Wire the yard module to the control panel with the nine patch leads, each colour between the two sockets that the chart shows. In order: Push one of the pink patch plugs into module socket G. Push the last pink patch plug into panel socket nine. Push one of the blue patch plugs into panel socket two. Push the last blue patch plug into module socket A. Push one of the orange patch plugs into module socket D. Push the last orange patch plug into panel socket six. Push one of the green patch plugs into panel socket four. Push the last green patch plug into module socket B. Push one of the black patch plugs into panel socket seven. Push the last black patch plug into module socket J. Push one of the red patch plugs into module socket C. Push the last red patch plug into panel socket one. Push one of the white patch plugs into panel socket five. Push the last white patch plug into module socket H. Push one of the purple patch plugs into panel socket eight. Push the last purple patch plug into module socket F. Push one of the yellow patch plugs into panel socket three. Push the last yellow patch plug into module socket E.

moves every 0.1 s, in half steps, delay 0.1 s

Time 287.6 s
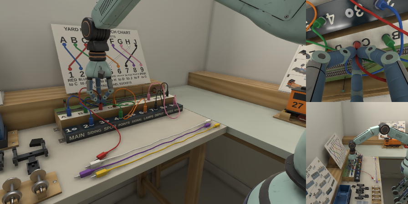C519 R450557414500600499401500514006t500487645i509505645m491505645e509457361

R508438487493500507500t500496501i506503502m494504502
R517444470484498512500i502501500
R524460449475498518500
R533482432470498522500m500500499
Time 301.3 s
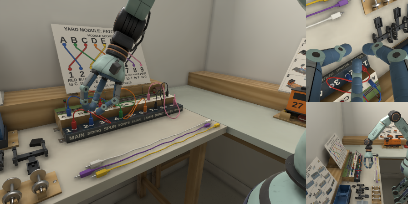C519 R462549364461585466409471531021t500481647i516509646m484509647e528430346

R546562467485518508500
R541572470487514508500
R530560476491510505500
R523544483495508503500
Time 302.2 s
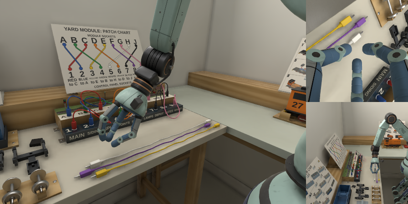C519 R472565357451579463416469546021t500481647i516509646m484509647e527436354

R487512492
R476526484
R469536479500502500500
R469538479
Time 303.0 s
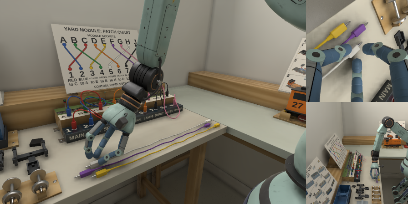C519 R464576351451579463417470546021t500481647i516509646m484509647e518443356

R500516500
R500508502t500504500i496498500m505497499
R500508500t500503501m504497500
R498508500t500503501i496498500m504497500
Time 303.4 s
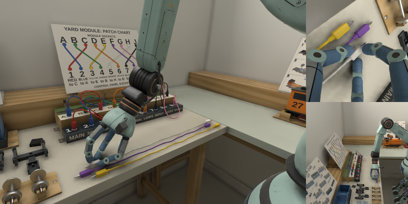C519 R464578351451579463417469546016t500486645i515509647m487509646e516446357

Rt500496501i496498500m498499500
Ri496498500m498499500
R498506502i496498500
Ri496497500
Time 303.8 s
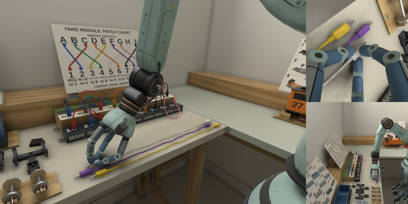C519 R464578351451579463417469546011t500487645i511506647m488509646e516446357

Rt500499501i497498498m502497499
Rt500502500i493496496m506495497
R500504500t500503499
R500490500
R500474500i493496496m506495497
R498466502502498500500t500505498i496498498m507494496
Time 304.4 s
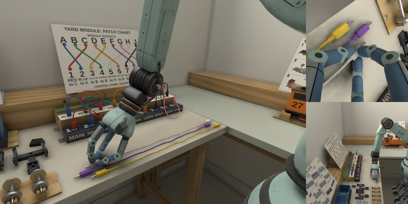C519 R464577351451579463417469546007t500486645i506503644m489508646e517444356

R495464503505496497500t500506497m508493495
R491462507513494492500t500507497m509493495
R487456508520488487500m509492495
R482450511525486484500
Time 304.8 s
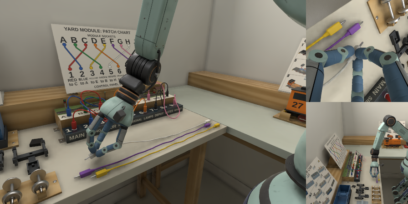C519 R463569352455583467414470541005t500487645i505502644m490508646e520436349

R480446513527486482500t500507497m509491494
R478442513529484482500i499499500m508491494
R477442515529484482500t500508496i498498499m509490493
R479446515527486484500t500509495i496498498m510489492
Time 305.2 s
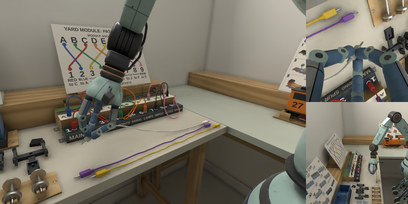C519 R459558355468592479407474526005t500487645i505502644m490508646e523430341

R480450513527486484500t500511494i495497497m512488491
R484458512523488485500t499509496i498498499m509489493
R489468508516492490500t499510495i497498498m511488491
R495484505509496495500t499507496i501500501m507490494
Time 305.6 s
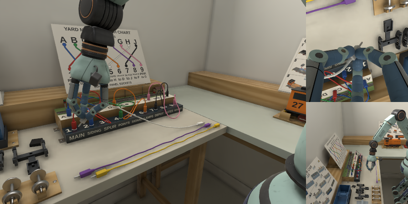C519 R456547358480598495403481512004t500487645i504502644m490507646e525426334

Rt499508496
Rt499508496m507489494
Rt499508496
R500500500
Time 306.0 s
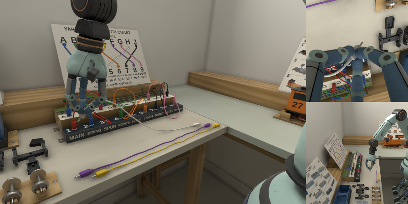C519 R455545359482598498402482509005t500487645i505502645m489507646e525425333

R506500511505498497500
R514500528511494494500t499507497i501500500m507490494
R525500550518490491500t499507497
R532500568524488488500t499507497m507491495
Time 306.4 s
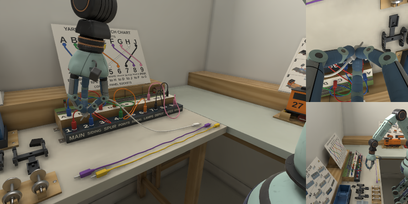C519 R456545362484599502401484507005t500487645i505502645m489507646e525425333

R537500576529486484500t499508496m507490494
R540500581531486483500t499509495i499500499m508489493
R542500583531486483500t499510494i498499499m509488492
R542500581531486484500t499510495
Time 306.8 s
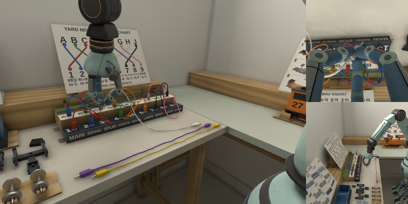C519 R464545379493598520400494494006t500487645i506502645m489507646e525426335

R542498581531484484500t499509496m509488493
R540498583531484483500t499509496i499499500
R540500581531486483500
R539502577531486484500
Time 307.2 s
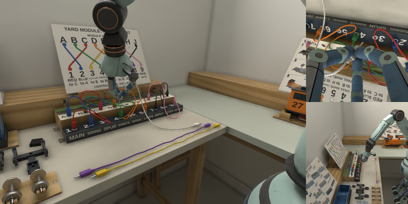C519 R475545400502590543402511482005t500487645i505502645m489507645e525428340

R534518568528486486500
R526538555526488488500
R517558535520490489500
R508570515513494494500
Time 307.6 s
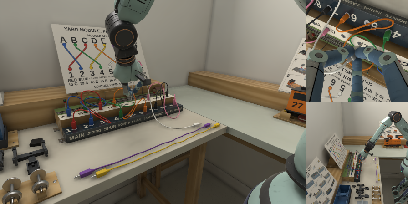C519 R481549413505581559406523476005t500487645i505502645m489507646e523431344

R503564505509498497500
R502548500
R500528500t500506498i494497496m508495496
Rt500505498i495498496m507495496
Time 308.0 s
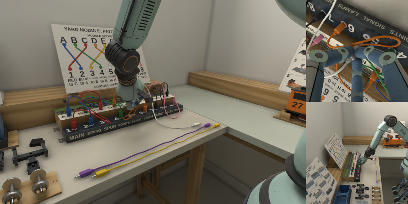C519 R482562416506577564407528475005t500487645i505502645m489507646e516440350

Ri495498497
hold
hold
R500504500498500498500
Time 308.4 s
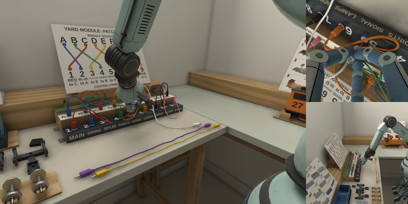C519 R482563416506577564407528475004t500487646i503501643m489508646e515441350

R498510500496500497500
R498512502
R499510504498500500500
R499508506
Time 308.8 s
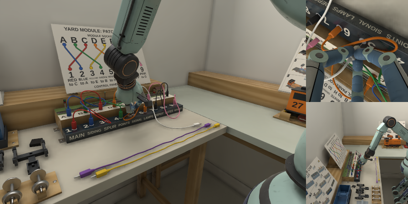C519 R482565416506578563407528475004t500487646i503501643m489508646e515442351

R497504506
R497504504
R499504504
R499506504
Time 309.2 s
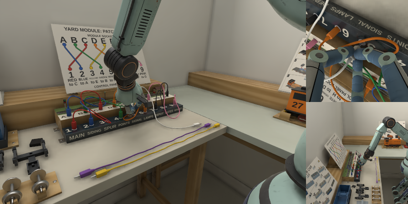C519 R481566417507578562408528474004t500487646i503501643m489508646e514443352

R500508502
R500510500
R500512500t500507497i496498498m509493495
R502512502t500508497i495498497m511493494
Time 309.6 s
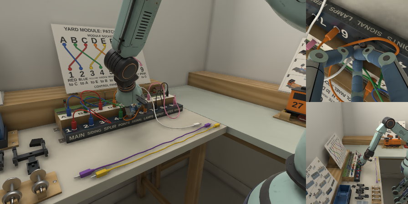C519 R481567417506578562407528475004t500486646i503501643m489507646e514444352

R502508502t500508496i495498497m512493494
hold
Rt500508496
hold
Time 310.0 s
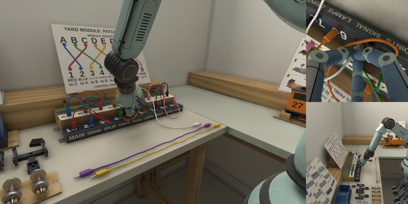C519 R481568417506578562407528475003t500487646i502501643m490508646e513444353

Rt500507497i496498498m510493494
R502502500t500503499i502501501m505495497
R502498500492500499500t500498500i509506503m498499499
R503492505478500501500t500496501i512507504m496501501
R503488509469500503500m495501501
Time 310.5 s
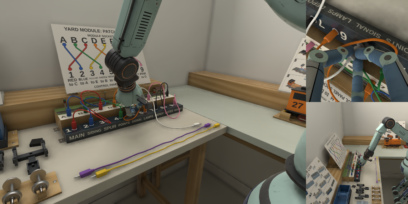C519 R482568417507581559408527473008t500485646i507504644m489508646e514444353

R502484510465498505500
R500486512465498505500m497500500
R500486512465498503500m499500500
R500486510463498502500m501500500
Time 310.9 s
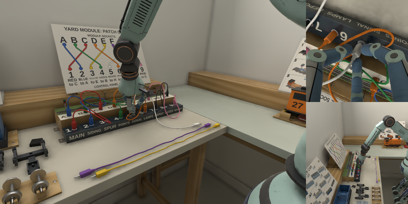C519 R482565419504593537407517467018t500483647i514508647m484509647e520441355

R501488508463500504500m501500500
R501490508463500504500t500505500i496498500m505497500
R499494508463498504500
R499498504469498503500t500505500i495497500m505497500
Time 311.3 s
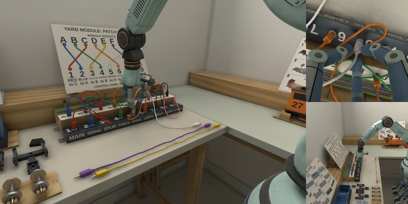C519 R482563420502599510407505464014t500485647i513507647m487508647e523444361

R500500502t500503499i496497498m504498498
R500504500496500501500t500502500i498499500m502499500
R500506500
R502512500
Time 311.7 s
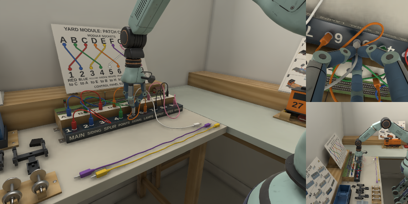C519 R482563420500600500407500463005t500490647i509505647m491505647e523448365

R502516498t500504498i494497497m506497497
R503520496t500507497i491495495m509495496
R502522498t500505497i494496496m506496497
R502524498t500504498i496498498m504497498
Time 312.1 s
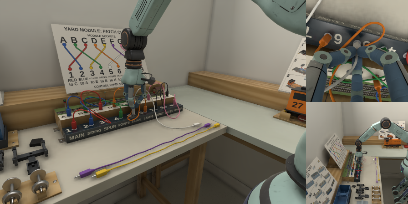C519 R482564420500600500407500463003t500490646i507504646m492505646e523448365

R502520498t500502499i497498499m503498499
R502520498t500503499i496498499m504498499
Rt500505498i494497497m506496497
hold
R502520498i495497497
hold
R502514498t500503498i496498498m505497498
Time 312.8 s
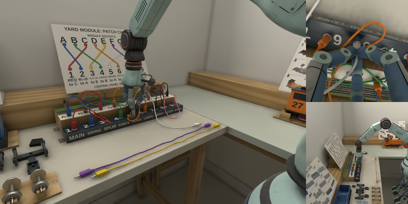C519 R481565420499600500407499463003t500491646i507504645m491505645e523449366

R502504498t500499500i500500499m500500499
R502496498t500493501i506503501m495503501
R502488498t500491501i508504501m493504501
R500470498t500492500i508504501m493504501
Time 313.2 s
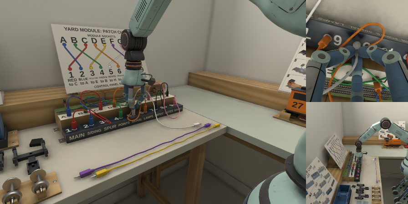C519 R482565420500600500407500463009t500487646i510506646m489506646e523449365

R500448498503498496500t500494500m496502501
R509430495505498493500t500497500
R522420491506498489500t500500501
R541430486507496483500t500502500
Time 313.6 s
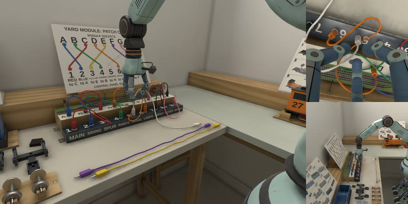C519 R483552419503600502408504462022t500480647i516509646m484509647e525443361

R561458483512494476500
R578486482515492470500
R590502479515492466500
R598510479515492466500
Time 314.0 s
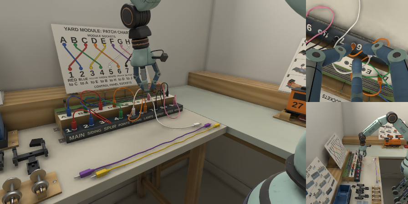C519 R501544415524596514413528459021t500482647i517509646m484509647e530432352

R601512477513492468500
R598520479513494470500
R596536478513494470500
R586556481512494474500
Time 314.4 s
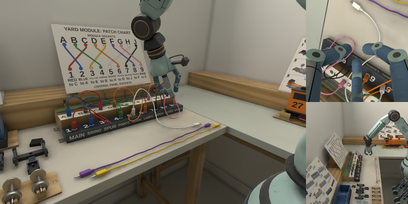C519 R521547412541588524423548458021t500482647i517509646m484509647e533430350

R569570484509496481500i499500500
R552572488506498487500
R536560491503498490500
R523542493503498494500
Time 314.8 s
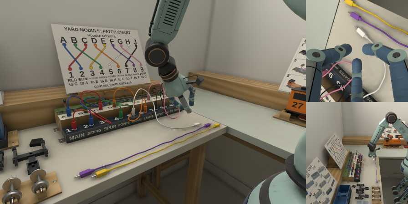C519 R535561409552580530431560459021t500482647i516509646m484509647e530434355

R511518496
hold
hold
hold
hold
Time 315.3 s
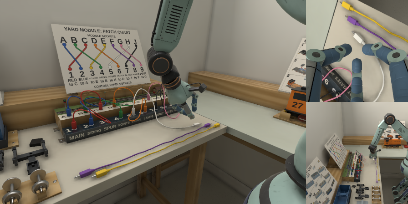C519 R537565408553579532432561459021t500482647i516509646m484509647e528438358

R511514508500502498500
R524526516500506498500
R531534521500508500500
R531538521498506500500
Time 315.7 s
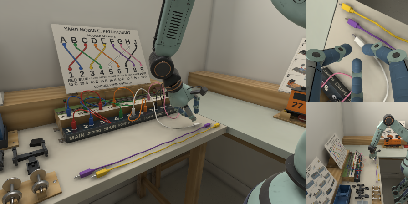C519 R541569410554579530432562462021t500482647i516509646m484509647e528440361

R524534516500504500500
R513526508
R506524503500502500500
R502522500
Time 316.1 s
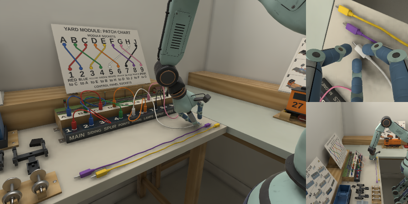C519 R545576413555579528430562463021t500482647i516509646m484509647e528447367

R500516500
R500508500t500505500i496498500m505497500
R500506500
R500506500t500505500i497499501m505499500
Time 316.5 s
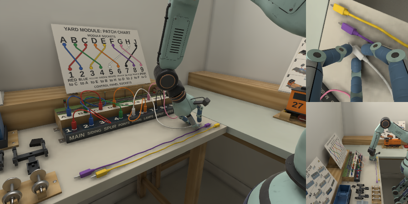C519 R545578413555579528430562464015t500484647i514507646m486506646e528448368

Rt500505500i501502501m501502500
Rt500505500
Rt500505500
Rt500502498i495499498m506499498
Rt500504497i492497497m509497496
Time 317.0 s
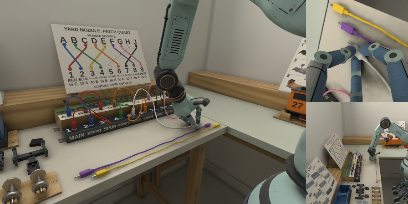C519 R545578413555579528430562464010t500490647i513506646m487505646e527449368

hold
R500500498t500505497i491497496m509497496
R500488498t500506497i490497496m510496496
R500472500t500506497i489496495m511496495
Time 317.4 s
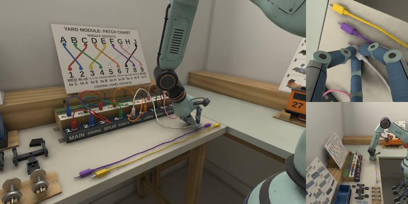C519 R545578413555579528430562464006t500492644i512505646m489504646e528448368

R497466504499502504500i488495494m513495493
R495468505499504508500i486495493m515495492
R494470511498506516500
R492470515496508526500
